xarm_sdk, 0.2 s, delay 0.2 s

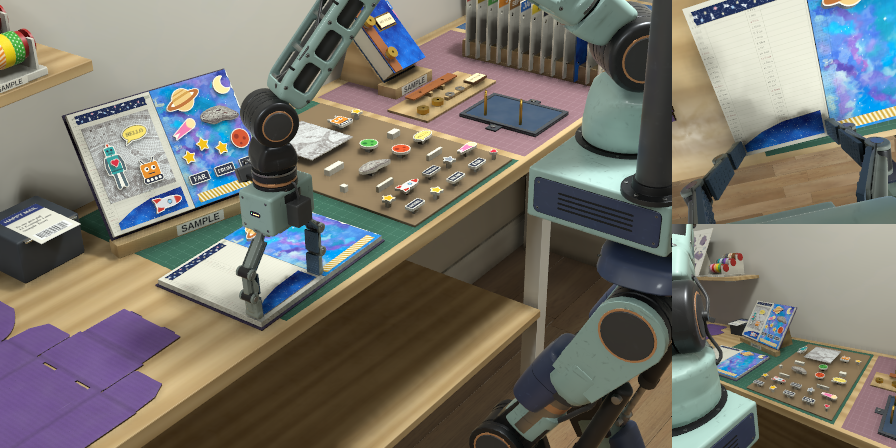R 345 434 19, -1 -1 -100, 4 -100 1, 128. Base. Camera -633 1444 917, 57 -66 -49, -77 -63 -4
arm.set_servo_cartesian([345.3, 434.2, 19.5, 179.5, 0.7, 2.1])
arm.set_gripper_position(787)
base.move(0.0, 0.0, 0.0)

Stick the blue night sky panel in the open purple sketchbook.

arm.set_servo_cartesian([344.9, 433.9, 29.6, 179.5, 0.6, 2.1])
arm.set_gripper_position(850)
base.move(-0.1, 0.0, 0.0)
